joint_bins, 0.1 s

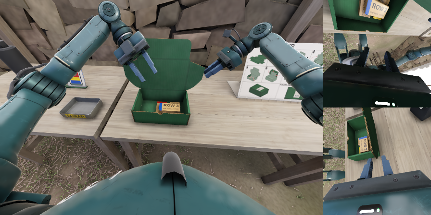R joints 83 34 -61 56 113 -92 -64, 588 -168 962, -5 70 -71, 100 2 -5, 26. L joints 82 28 -54 75 118 -106 64, 465 83 1011, -38 -57 -72, 21 -82 54, 45. Torso joints 277. Base. Head 4 45. Camera 110 6 1206, 70 5 -71, 8 -100 0

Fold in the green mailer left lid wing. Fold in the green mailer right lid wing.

129 128 128 128 128 128 128 61 140 130 116 124 133 124 98 94 127 128 128 128 128 128
